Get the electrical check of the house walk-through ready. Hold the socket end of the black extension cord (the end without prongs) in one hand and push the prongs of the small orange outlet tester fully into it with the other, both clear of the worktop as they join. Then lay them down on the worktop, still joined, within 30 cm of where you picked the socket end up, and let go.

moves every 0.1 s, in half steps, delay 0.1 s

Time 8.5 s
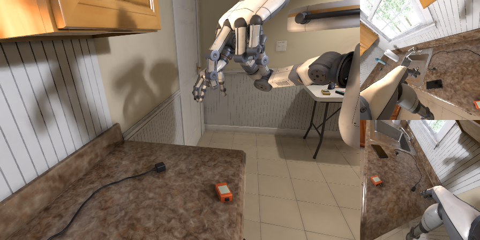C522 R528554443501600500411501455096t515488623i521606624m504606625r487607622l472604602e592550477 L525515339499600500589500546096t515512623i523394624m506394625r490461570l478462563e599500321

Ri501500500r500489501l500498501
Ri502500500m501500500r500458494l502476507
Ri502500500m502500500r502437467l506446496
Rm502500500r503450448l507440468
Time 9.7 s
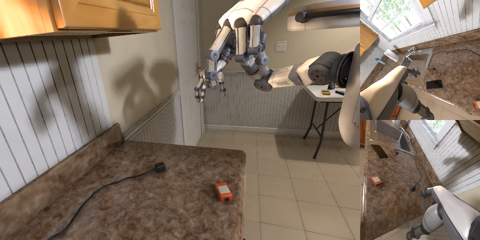C522 R528555443501600500411501455094t515492624i523598625m506602625r490540566l478539560e592550477 L525515339499600500589500546096t515512623i523394624m506394625r490460566l479461560e599500321

R498540453489508496500t500510502i500495501m500495500r500500499l500500499
R497550436485510495500t500501500i501499500m500499500r499500500l501500500
R496556427483512494500i501501500m500499500r499500500
R496558427482512496500t500496499r500500501
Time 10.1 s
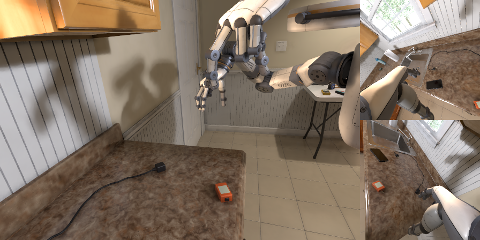C522 R527564430504599491408500461083t515499625i524595626m506598625r490540566l479539559e594553477 L525515339499600500589500546096t515512623i523394624m506394625r490460566l479461560e599500321

R497558425482512496500i500501500
R497558425483512494500
R497558425483512494500
R496558427482512496500r500500499e485486500
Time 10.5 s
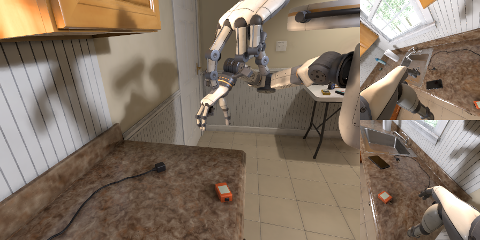C522 R526577414506597478405499469086t515496624i524597626m506597625r490540567l479539560e592553476 L525515339499600500589500546096t515512623i523394624m506394625r490460566l479461560e599500321

R496556429482512496500
R496554429482512496500
R496550436482512496500
R496544446486510498500e473512481
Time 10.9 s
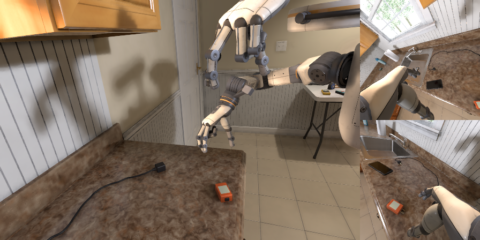C522 R526589398507593465402499478086t515496624i524597626m506597625r490540566l479539560e586548475 L525515339499600500589500546096t515512623i523394624m506394625r490460566l479461560e599500321

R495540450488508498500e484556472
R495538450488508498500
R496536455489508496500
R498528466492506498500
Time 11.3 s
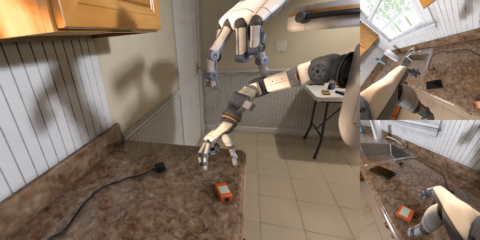C522 R525598387506590456401500484086t515496624i524597626m506597625r490540566l479539560e583561468 L525515339499600500589500546096t515512623i523394624m506394625r490460566l479461560e599500321

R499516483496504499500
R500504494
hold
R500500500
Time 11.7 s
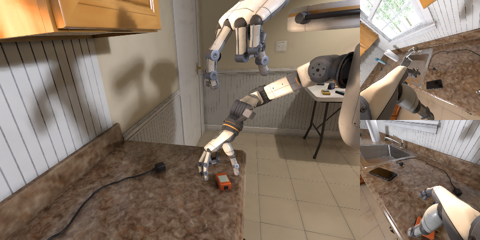C522 R525601383506588453401500487086t515496624i524597626m506597625r490540566l479539560e583565466 L525515339499600500589500546096t515512623i523394624m506394625r490460566l479461560e599500321

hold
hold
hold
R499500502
